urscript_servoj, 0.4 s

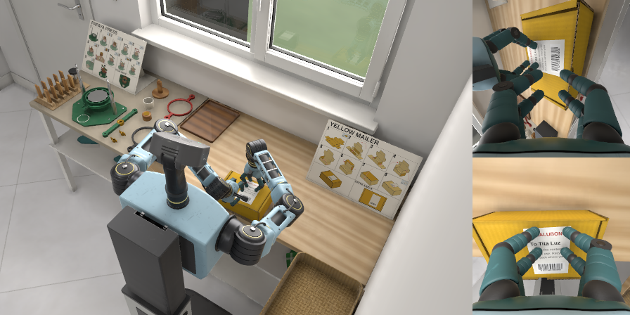R joints 66 9 -70 69 -118 95 -37, 523 -18 94, 1 0 -100, 3 -100 0, 33, tips 19 -24 132, 19 24 132, -19 23 131, -19 -23 131. L joints 85 17 -106 124 -141 93 -67, 413 5 136, 63 1 -77, -77 -2 -63, 24, tips 19 20 131, 19 -20 131, -19 -20 131, -19 20 131. Torso joints 679. Base. Camera -536 -533 1492, 60 34 -72, 52 -85 3
servoj([1.1450, 0.1567, -1.2296, 1.2109, -2.0680, 1.6503, -0.6403]) # right
rq_move(180) # right
set_thumb([0.019, -0.024, 0.132]) # right
set_index([0.019, 0.024, 0.132]) # right
set_middle([-0.019, 0.023, 0.131]) # right
set_ring([-0.019, -0.023, 0.131]) # right
servoj([1.4812, 0.3049, -1.8520, 2.1573, -2.4601, 1.6195, -1.1748]) # left
rq_move(200) # left
set_thumb([0.019, 0.020, 0.131]) # left
set_index([0.019, -0.020, 0.131]) # left
set_middle([-0.019, -0.020, 0.131]) # left
set_ring([-0.019, 0.020, 0.131]) # left
set_torso([0.679])
set_base([0.000, 0.000, 0.0000])

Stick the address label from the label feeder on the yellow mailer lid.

servoj([1.0976, 0.2457, -1.2067, 1.4726, -2.0608, 1.7379, -0.4988]) # right
rq_move(183) # right
set_index([0.019, 0.024, 0.131]) # right
set_ring([-0.019, -0.024, 0.132]) # right
servoj([1.5827, 0.7006, -1.7651, 2.3656, -2.2104, 1.5204, -1.3875]) # left
set_ring([-0.019, 0.021, 0.131]) # left
set_torso([0.681])
set_base([0.000, 0.000, 0.0001])
